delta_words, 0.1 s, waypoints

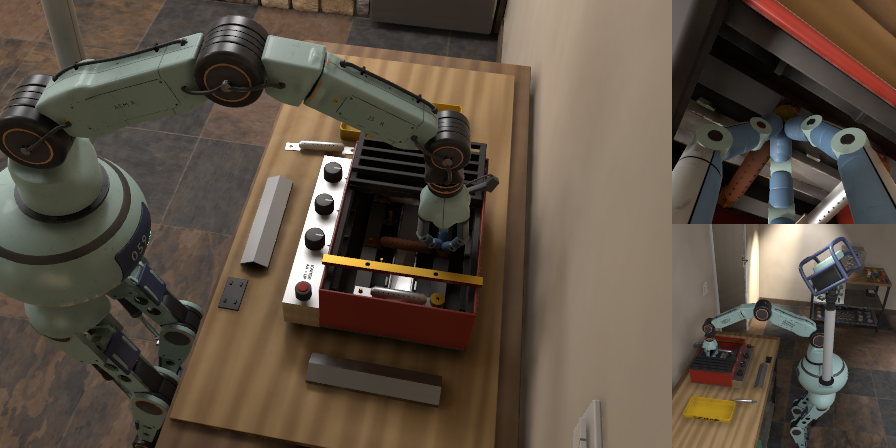R 196 1023 792, 9 100 -2, -16 -1 -99, 2, tips 0 -10 147, 6 6 146, -8 2 145. Base. Camera 1954, 0 77 63, 100 0 0

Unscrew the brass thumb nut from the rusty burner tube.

R right 2 down 12 near 1 tipnear 1 ccw 16 open 5t500500501i504501502m498508503 B500500500
